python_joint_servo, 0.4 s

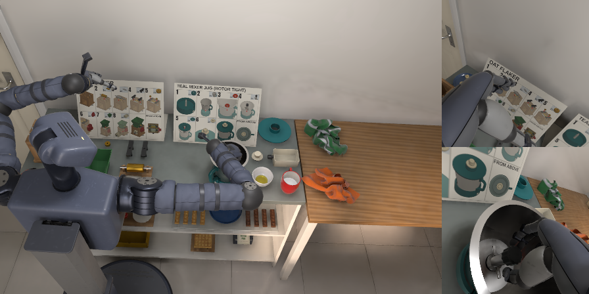R joints 56 86 -75 113 41 -66 85, 460 -491 124, -2 -1 -100, 73 -68 -1, 38, tips 14 20 124, 24 73 126, 6 73 125, -10 40 66, -21 39 59. L joints 98 27 -70 111 -126 98 -37, 569 26 450, 47 -59 -66, -67 -72 17, 96, tips 15 12 123, 21 -106 124, 4 -106 125, -13 -107 122, -28 -104 102. Torso joints 792. Base. Camera -536 -444 1460, 63 0 -78, 5 -100 5
right.servo_j([0.970, 1.502, -1.312, 1.980, 0.720, -1.159, 1.486])
right.gripper.move(0.038)
right.move_thumb(0.014, 0.020, 0.124)
right.move_index(0.024, 0.073, 0.126)
right.move_middle(0.006, 0.073, 0.125)
right.move_ring(-0.010, 0.040, 0.066)
right.move_little(-0.021, 0.039, 0.059)
left.servo_j([1.702, 0.479, -1.221, 1.942, -2.199, 1.715, -0.654])
left.gripper.move(0.096)
left.move_thumb(0.015, 0.012, 0.123)
left.move_index(0.021, -0.106, 0.124)
left.move_middle(0.004, -0.106, 0.125)
left.move_ring(-0.013, -0.107, 0.122)
left.move_little(-0.028, -0.104, 0.102)
torso.move(0.792)
base.move(0.000, 0.000, 0.000)

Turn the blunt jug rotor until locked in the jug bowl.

right.servo_j([0.919, 1.625, -1.304, 1.888, 1.073, -0.637, 0.653])
right.gripper.move(0.039)
right.move_thumb(0.015, 0.019, 0.124)
right.move_little(-0.022, 0.040, 0.059)
left.servo_j([1.702, 0.478, -1.222, 1.940, -2.200, 1.715, -0.654])
